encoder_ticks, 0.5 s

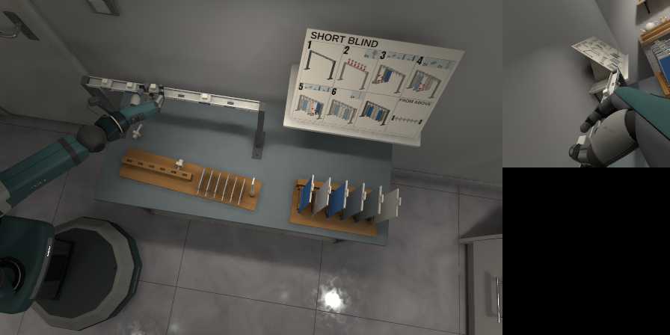R joints -53 27 79 -2 81, 495 633 387, -2 96 -27, 100 1 -3, 11, tips 15 28 124, 15 66 125, 6 43 73. Torso joints 474. Base. Camera 853 171 1316, -3 27 -96, 99 16 1
1447,2352,2946,2025,2975,11,15,28,124,15,66,125,6,43,73,474,0,0,2048

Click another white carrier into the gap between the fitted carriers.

1447,2345,2937,2041,2982,12,15,27,124,15,66,125,6,44,74,474,0,0,2048
